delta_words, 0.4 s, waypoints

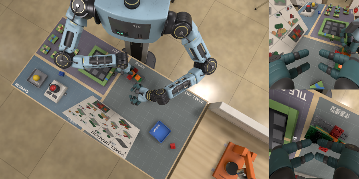R -75 1035 288, 0 100 0, 98 0 -18, 11, tips 19 -13 109, 19 14 109, -19 8 107, -19 -9 107. L -29 954 121, -75 64 16, 21 0 98, 20, tips 19 18 109, 19 -18 109, -19 -17 109, -19 18 109. Base. Camera 1115, -1 99 15, 100 1 0

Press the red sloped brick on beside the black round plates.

R down 1 tipaway 0 open 9t500494500i500505500m500510502r500491502 L right 0 tipaway 0 open 1t500501500i500500500m500499500r500500500 B500500500
